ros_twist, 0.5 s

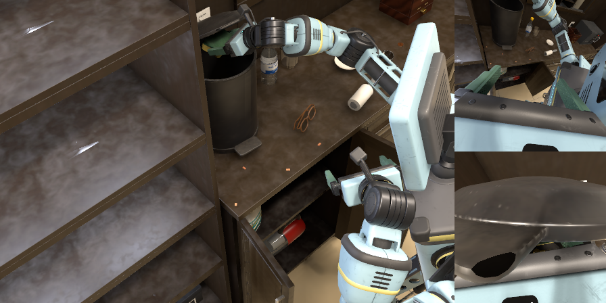R 649 -483 788, 78 -41 -47, -46 -89 0, 84. L 294 86 901, 15 -84 -53, -96 -26 14, 110. Camera 458 813 1812, 10 -64 -76, -99 -8 -6

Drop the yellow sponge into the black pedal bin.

right_twist: {linear: {x: 0.003, y: -0.003, z: -0.001}, angular: {x: 0.00, y: 0.00, z: 0.00}}
right_gripper: {position: 0.083}
left_twist: {linear: {x: 0.000, y: 0.000, z: 0.000}, angular: {x: 0.00, y: 0.00, z: 0.00}}
left_gripper: {position: 0.110}
